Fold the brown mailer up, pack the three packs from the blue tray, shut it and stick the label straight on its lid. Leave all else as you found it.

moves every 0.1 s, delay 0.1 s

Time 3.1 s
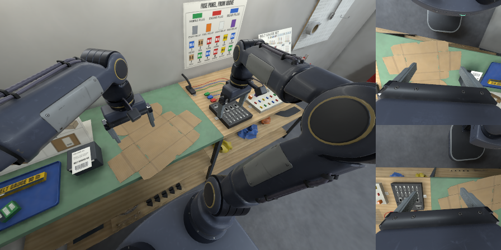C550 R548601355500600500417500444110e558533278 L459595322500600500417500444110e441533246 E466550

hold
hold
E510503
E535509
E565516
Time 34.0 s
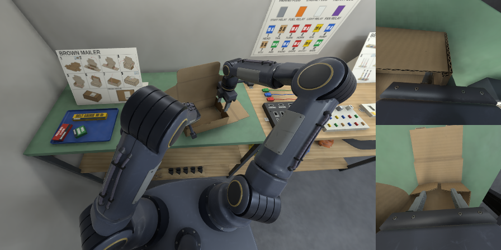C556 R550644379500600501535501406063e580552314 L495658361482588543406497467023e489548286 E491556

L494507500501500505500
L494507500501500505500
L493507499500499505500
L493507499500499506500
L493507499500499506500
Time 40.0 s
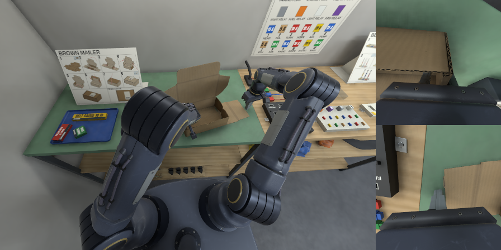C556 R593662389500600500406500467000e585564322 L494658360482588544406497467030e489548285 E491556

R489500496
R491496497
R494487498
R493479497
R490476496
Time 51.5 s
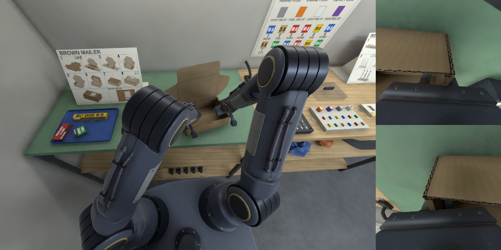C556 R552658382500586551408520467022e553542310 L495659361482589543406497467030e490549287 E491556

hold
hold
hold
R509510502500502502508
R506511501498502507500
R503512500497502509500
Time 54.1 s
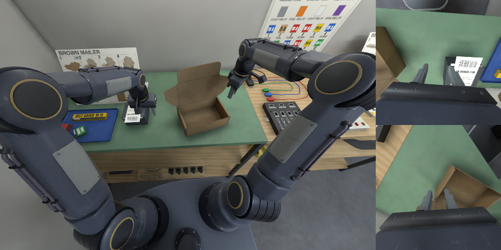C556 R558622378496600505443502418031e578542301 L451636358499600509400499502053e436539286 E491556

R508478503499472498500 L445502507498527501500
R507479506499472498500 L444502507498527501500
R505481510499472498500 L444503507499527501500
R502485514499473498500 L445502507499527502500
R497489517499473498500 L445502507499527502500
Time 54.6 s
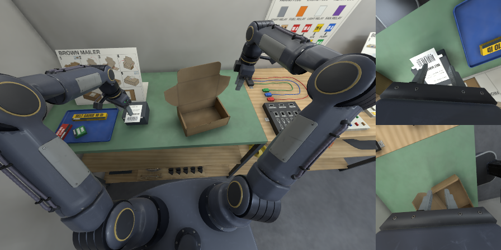C556 R562610381498600502490502400031e579544303 L422637362501600506413498549053e422544288 E491556

R494494519499474499500 L445502507499528501500
R492497520500476499500 L443502507499528501500
R490500520500485499500 L443503507499527502500
R489501520500494499500 L445504507499527502500
R490501520 L445507507499527501500
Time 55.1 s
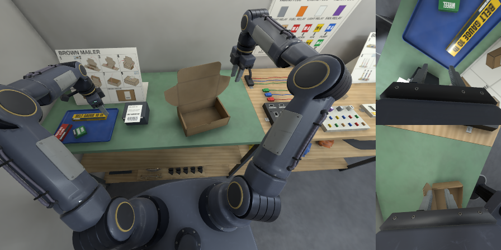C556 R559607391500600500532500405031e576551314 L393639366501600503447498584053e410554292 E491556

R490501519 L447512507499527501500
R493501513 L449517506499524501500
R497500505 L453520506499519501500
L469514503500511501500
L485507501500505501500
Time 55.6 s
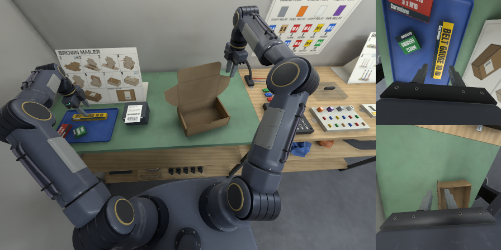C556 R555608399501600499533499406031e570557323 L365646370501600500488500599053e399573300 E491556

hold
L500499500
R501500499
hold
hold
hold
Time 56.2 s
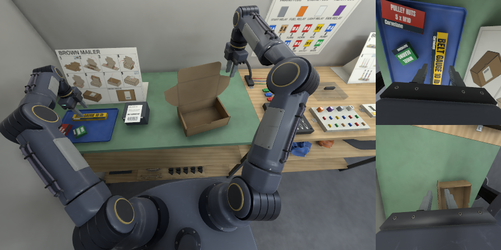C556 R555608399501600500533499405031e570557323 L361648370501600500492500600053e398577302 E491556

hold
R502499499 L502499498
hold
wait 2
L504512498500502500500
L508525497
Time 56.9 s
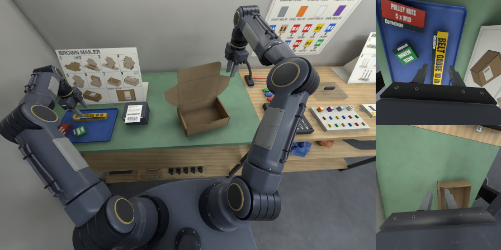C556 R556608399501600500533499405031e570557323 L361648370501600500492500600053e398577302 E491556

L507530497500502500500
L503526498
L501516499
L500505499
L500499499
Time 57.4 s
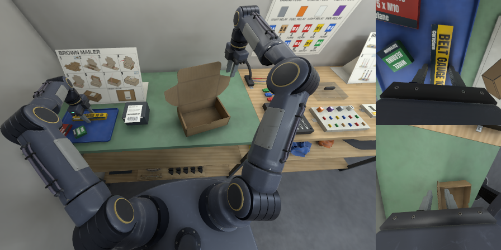C556 R556608399501600500533499405031e570557323 L364660370501600500495500600053e397579302 E491556

L500499499501500500480
hold
hold
hold
hold
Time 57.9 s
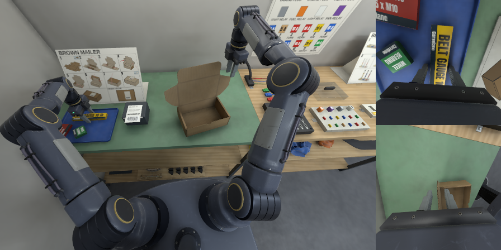C556 R556608399501600500533499405031e570557323 L363661370501600500495500600053e397579302 E491556

hold
L501496499
L501482499
L501469499500500501493
L501474499500500501504
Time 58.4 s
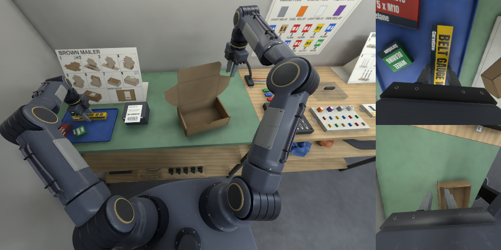C556 R556608399501600500533499405031e570557323 L364658370501600500495500600039e397578301 E491556

hold
hold
hold
hold
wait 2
L513480495500498500500
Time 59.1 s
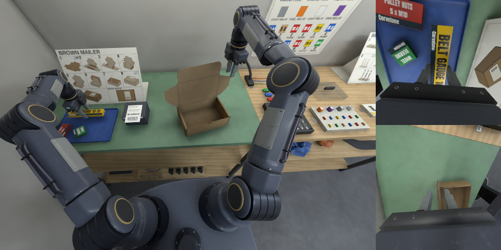C556 R556608399501600500533499405031e570557323 L364652370500600500495500600039e398575301 E491556

L527462491500497500500
L539459488500497500500
R501500498 L545470486500496499500
L550482485500496499500
L554491483500496500500
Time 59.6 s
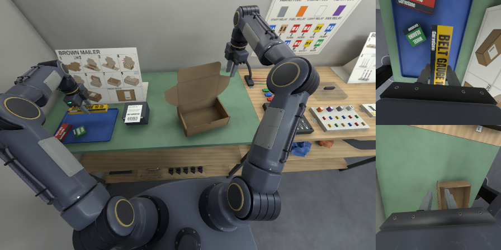C556 R556608399501600500533499405031e570557323 L378638366500600501490499599039e404560293 E491556

L555498483499497500500
L555499483499497499500
L555499484500497499500
L555499483500496500500
L554499483500496500500
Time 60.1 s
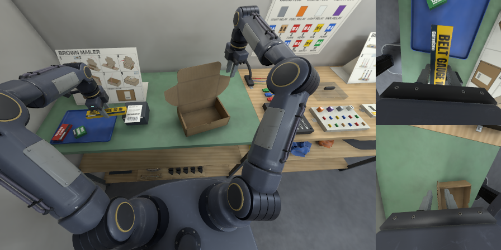C556 R556608399501600500533499405031e570557323 L406636358500600500484500599039e413547285 E491556

L554499484500497499500
L555499484500497499500
L554499484500497500500
L553498483500497500500
L555499483500496500500
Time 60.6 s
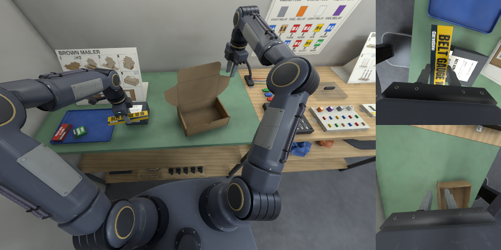C556 R556608399501600500533499405031e570557323 L435636350500600500477499597039e421541281 E491556

L555499485499496499500
L554499488499497499500
L556499494500497500500
L555499501500497500500
L555498509500497499500
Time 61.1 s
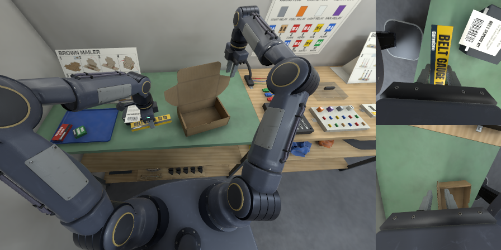C556 R556608399501600500533499405031e570557323 L464636343500600500471500596039e431538283 E491556

L553498513500498499500
L553498515
L554498515
L554498516501500500500
L554498516
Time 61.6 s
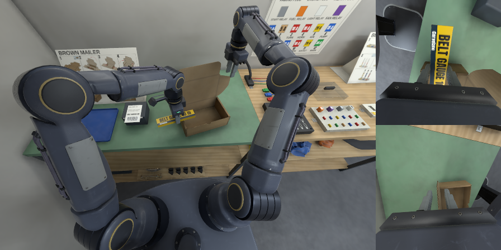C556 R556608399500600500533499405031e570557323 L492635350500600499468501595039e446544296 E491556

L552498515
L552500515
L547512514
L537527511
L521541506
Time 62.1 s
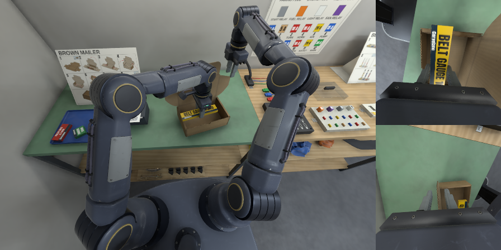C556 R556608399500600500533500405031e570557323 L520637359500600500468500595039e467555306 E491556

L508549502
L499544499
L498534499
L498518499
hold
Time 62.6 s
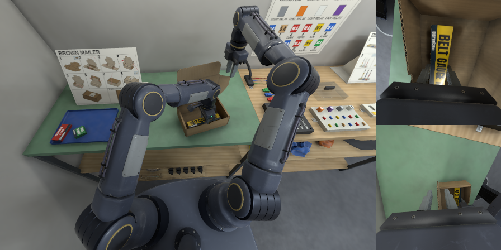C556 R555608399500600500533499405031e570557323 L526659361500600500468500595039e474566312 E491556

L499499499
hold
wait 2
L498499499
hold
hold
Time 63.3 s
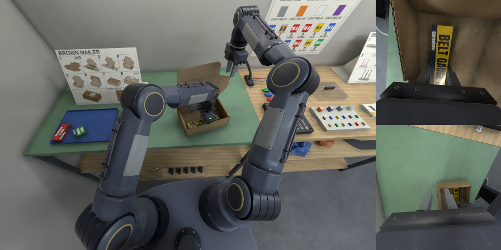C556 R556608399500600500533499405031e570557323 L525660361500600500468500595039e474566312 E491556

hold
L499499498500500500510
L499499498500500500509
hold
hold
L499495499
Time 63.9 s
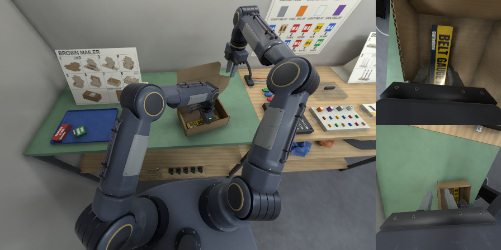C556 R556608399500600500533499405031e570557323 L525660361500600500468500595049e474566312 E491556

L499476499
L498455499
L493445497
L483449494
L468465489
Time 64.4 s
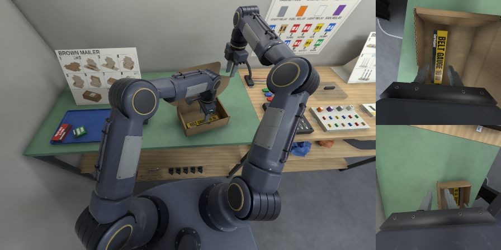C556 R556608399500600500533499405031e570557323 L523642360500600500468500595048e471559308 E491556

L454480485500498500521
L447492483500493500500
L445498482500487500500
L445500482499483500500
L445500482499480500500
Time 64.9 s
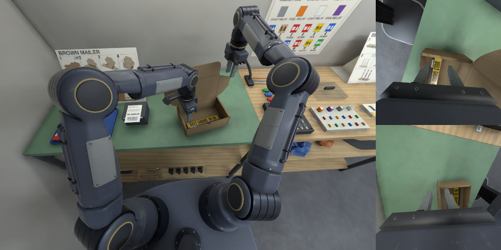C556 R556608399500600500533499405031e570557323 L499635353500600501456499590055e454546299 E491556

L445500482500479500500
L446500483500480500500
L444500484500480500500
L444501485499480500500
L444501488499479500500
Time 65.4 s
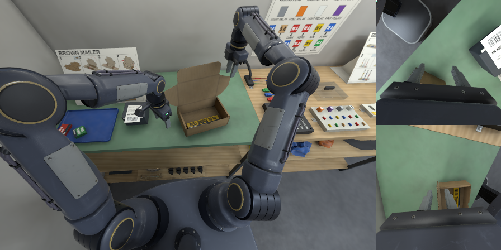C556 R556608399500600500533499405031e570557323 L471636344501600501427500568069e438538286 E491556

L443501492500479501500
L443501496500480501500
L444501498500480500500
L444502500500480500500
L442501500500480501500
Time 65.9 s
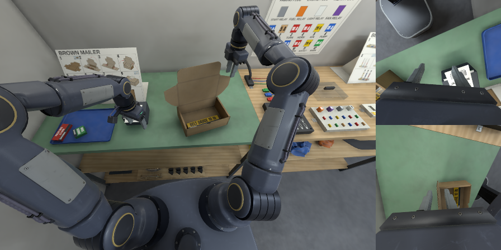C556 R556608399500600500533499405031e570557323 L441637342501600500407500536069e428536277 E491556

L444501500500480501500
L443501500500479500500
L443502500500480500500
L445502500500480500500
L444502500500480500500
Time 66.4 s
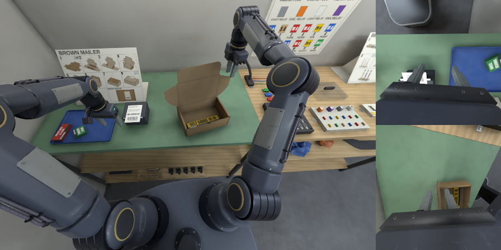C556 R556608399500600500533500405031e570557323 L411638342500600500400500500069e422538275 E491556

L444501500500480500500
L444502500500480501500
L445503500500480501500
L445508500500480500500
L445513500500480500500
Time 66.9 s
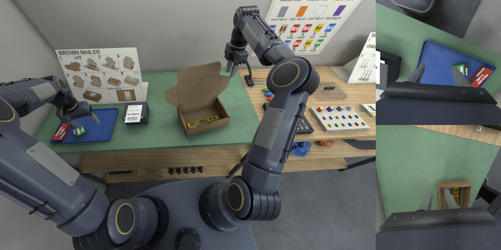C556 R556608399500600500533500405031e570557323 L382639343500600500407500464069e415543280 E491556

L449518500500484501500
L455519500501489501500
L471513500501494501500
L488505500
hold
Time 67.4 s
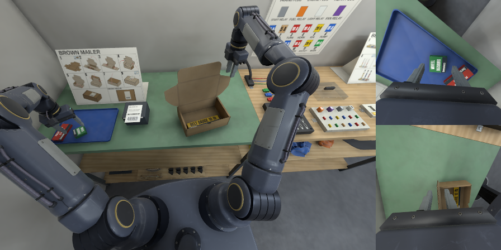C556 R556608399501600500533499405031e571557323 L360648343500600500417500444069e406554288 E491556

L500499499500500500500
hold
hold
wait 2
L502499499
hold
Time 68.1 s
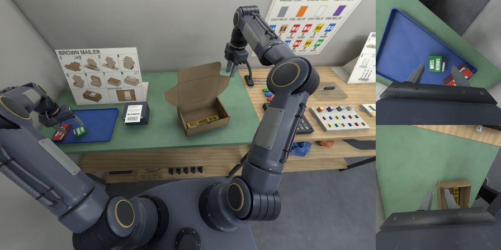C556 R556608399501600500533499405031e570557323 L360648343500600500417500444069e405555289 E491556

hold
L501499499
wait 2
L500512501500498500500
L500526502
L500532501500498500500
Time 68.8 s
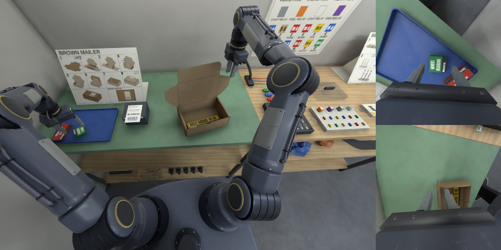C556 R556608399501600500533499405031e570557323 L360649343500600500418500443069e405555289 E491556

L500527500
L501516499
hold
hold
L500499499500500500479
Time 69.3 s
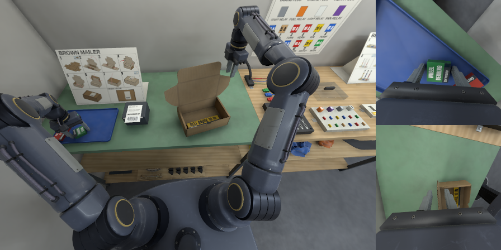C556 R556608399501600500533499405031e570557323 L360661344500600500419500442069e403560293 E491556

hold
hold
hold
hold
hold
L501496499
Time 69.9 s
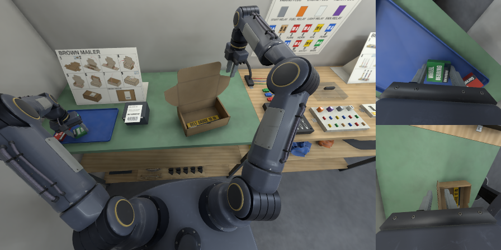C556 R556608399501600500533499405031e570557323 L360661344501600500419500442054e403560293 E491556

L501482499501500501492
L500468499
L501473499500500500500
L501490500
hold
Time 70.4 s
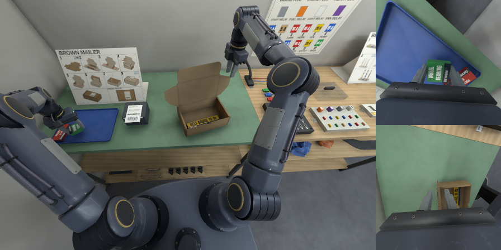C556 R556608399501600500533499405031e570557323 L360652344500600500419500442054e405556290 E491556

L500499499
L503495499
L513480499500502500500
L526465500500503500500
L538462500500504500500
